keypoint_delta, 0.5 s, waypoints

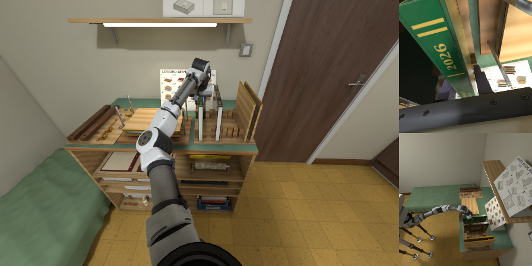R 5 354 705, 0 91 42, -100 0 1, 32. Base. Head 0 39. Camera 552, 0 63 78, 100 0 0

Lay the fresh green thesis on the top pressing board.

R500502500468500501532500500 B500500500
